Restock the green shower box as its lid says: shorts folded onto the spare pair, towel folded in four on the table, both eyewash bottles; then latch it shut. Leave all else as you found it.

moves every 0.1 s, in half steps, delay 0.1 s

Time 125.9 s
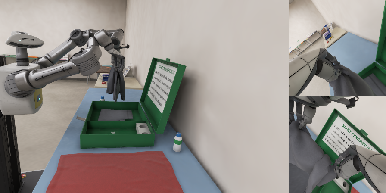C515 R457534548499600500592501540000t518548632i526562636m504561636r489554632e434516454 L449534602500600500515500401000t519448631i526435636m505438635r489443632e370485603

Rt505536478 Lt504467479
Rt505536478 Lt504467479
Rt505536478 Lt504467479
R504500502500500498500t505536478 L502500502500500498500t504467479
R522504507500500494500t505536478 L522504507502500494500t504467479
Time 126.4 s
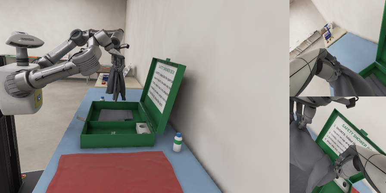C515 R457534548499600500592501540000t518548632i526562636m504561636r489554632e434516454 L449534602500600500515500401000t519448631i526435636m505438635r489443632e370485603

R541510512502498492500t505536478 L541510514502498492500t504467479
R549514515501498490500t505536478 L549514515501498490500t504467479
R547516513501498490500t505536478 L547516513503498488500t504467479
R541516512503500490500t505536478 L541516514503498488500t504467479
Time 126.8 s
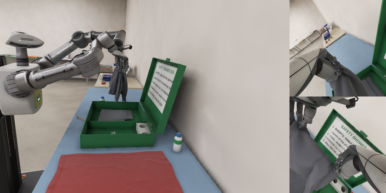C515 R465536550504600500591496541000t518548632i526562636m504561636r489554632e435519456 L457537604505600501515500401000t519448631i526435636m505438635r489443632e374489601

R537516512503500488500t505536478 L537516512503500488500t504467479
R535520510503498488500t505536478 L533518512503500488500t504467479
R533522510501498488500t505536478 L531522510501498488500t504467479
R531522508501498488500t505536478 L529522508501498488500t504467479
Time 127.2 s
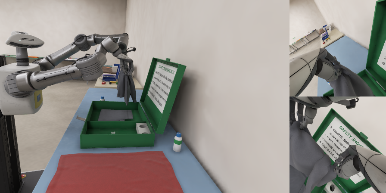C515 R474541553512599502590489541000t518548632i526562636m504561636r489554632e437523457 L466541606513599503516501401000t519448631i526435636m505438635r489443632e379494599

R525524509501498490500t505536478 L525524509503498488500t504467479
R518526505503500490500t505536478 L518522507503498486500t504467479
R514524503503500490500t505536478 L514524503501498488500t504467479
R512526503502498492500t505536478e504518494 L510526503502500492500t504467479
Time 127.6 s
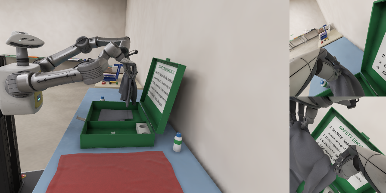C515 R480546554518598502589483542000t518548632i526562636m504561636r489554632e438528457 L473546608520598504518501402000t519448631i526435636m505438635r489443632e381497599

R512530503t505536478 L510530503t504467479
R510534501500500496500t505536478 L510534503500500496500t504468479
R510538501t505536478 L508536502500500496500t504468479
R508538502502500498500t505536478 L506538502t504468479
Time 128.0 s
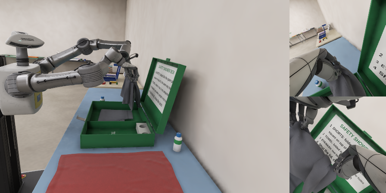C515 R484553555523597504588478543000t518548632i526562636m504561636r489554632e439531456 L476553609525597505518500402000t519448631i526435636m505438635r489443632e383500600

R506538502502500498500t505536478 L504538502502500496500t504468479
R504538502500500496500t505536478 L502538502t504468479
R502538502500500496500t505536478 L502538502500500496500t504468479
R500538500t505536478 L500536502t504468479
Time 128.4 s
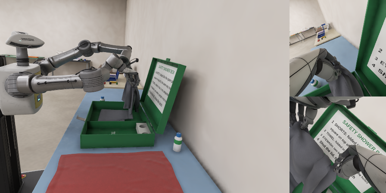C515 R487562555525597504587476543000t518548632i526562636m504561636r489554632e440537455 L479562609527596505518500402000t519448631i526435636m505438635r489443632e385504601

R498536500502500498500t505536478 L498534502502500496500t504468479
R494534498502500496500t505536478 L494534500t504468479
R492532498t505536478 L492532500500500496500t504468479
R492532498t505536478e502520496 L490532501t504468479
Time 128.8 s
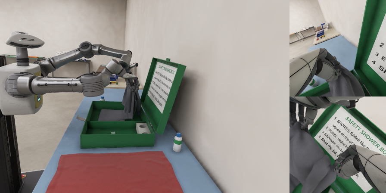C515 R487570556527596505587474542000t518548632i526562636m504561636r489554632e441543454 L479571609529595506518500402000t519448631i526435636m505438635r489443632e386506603

R490532499500500498500t505536478e502520496 L488532501500500498500t504468479
R488532497500500496500t505536478e502522496 L486532499502500498500t504468479
R486530497t505536478e502524496 L484530497502500496500t504468479
R484532497500500498500t505536478e500520500 L484530497t504468479
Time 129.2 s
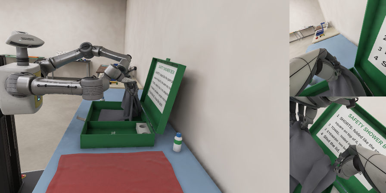C515 R485578555529596505586472542000t518548632i526562636m504561636r489554632e441547453 L477578609531595506518500402000t519448631i526435636m505438635r489443632e386507605

R484532499500500498500t505536478 L484530499500498498500t504468479e502514500
R486528499t505536478 L484530499500498498500t504468479e504510500
R486522497500500498500t505536478 L484524499500500498500t504468479e504506502
R490514497t505536478 L488514501t504468480
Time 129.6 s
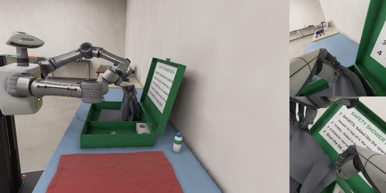C515 R483585555530595505586471542000t518548632i526562636m504561636r489554632e441551452 L475585608533594506518500402000t519448631i526435636m505438635r489443632e385508606

R494502500t505536478 Lt504468479
Rt505536478 Lt504468479
Rt505536478 Lt504468479
Rt505536478 Lt504468479
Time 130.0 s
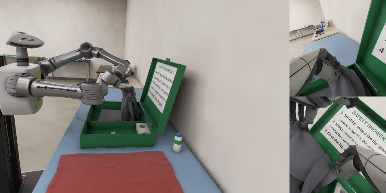C515 R482587555530595505586470542000t518548632i526562636m504561636r489554632e441552452 L474587608534594506518500402000t519448631i526435636m505438635r489443632e385508606

Rt505536478 Lt504468479
Rt505536478 Lt504468479
Rt505536478 Lt504468479
Rt505536478 Lt504468479
Rt505536478 L496498500t504468479
R492508498t505536478 L490508499t504468479
R482522497t505536478 L482520497t504468479
R476530495t505536478 L476528497t504468479
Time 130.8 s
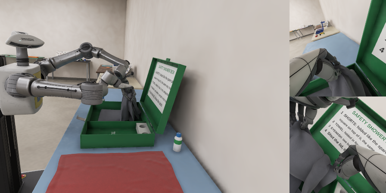C515 R481587555530595505586470542000t518548632i526562636m504561636r489554632e441552451 L473588608534594506518500402000t519448631i526435636m505438635r489443632e385508606

R472530496t505536478 L472530496t504468479
R468528496t505536478 L470530496t504468479
R466528494t505536478 L468528496t504468479
R466530494t505536478 L464526496t504468479
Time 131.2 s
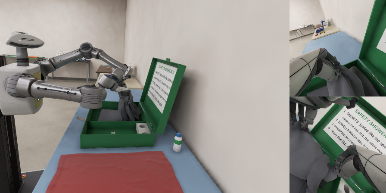C515 R476594554531595505586470542000t518548632i526562636m504561636r489554632e441557450 L468594607534594506518500402000t519448631i526435636m505438635r489443632e384508608

R464528494t505536478 L462526494t504468479
R462526494t505536478 L462526494t504468479
R462526494t505536478 L462526494t504468479
R462526494t505536478e498520502 L462526494t504468479
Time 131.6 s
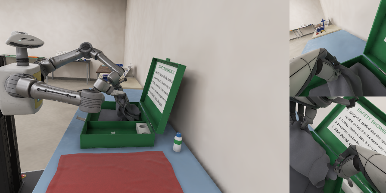C515 R468600552531595505586470542000t518548632i526562636m504561636r489554632e440562450 L460601606534594506518500402000t519448631i526435636m505438635r489443632e383507610

R461526492t505536478e498516500 L462524494t504468479
R461522492t505536478e498518500 L462522494t504468480
R462522494t505536478e498520502 L462522494t504468479
R464520494t505536478e498518504 L462520494t504468479
